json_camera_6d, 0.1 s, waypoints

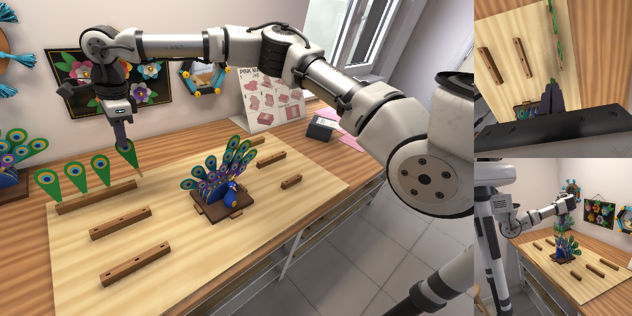R -297 -43 564, -13 81 57, -59 -53 61, 1. Base. Camera 527, 8 -80 -59
{"arm": {"position": [-0.297, -0.043, 0.564], "rotation": [-0.796, 0.253, -0.550, -0.591, -0.525, 0.612], "gripper": 0.001}, "base": [0.000, 0.000, 0.000]}

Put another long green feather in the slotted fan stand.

{"arm": {"position": [-0.258, -0.014, 0.548], "rotation": [-0.796, 0.492, -0.352, -0.593, -0.520, 0.615], "gripper": 0.000}, "base": [0.000, 0.000, 0.000]}
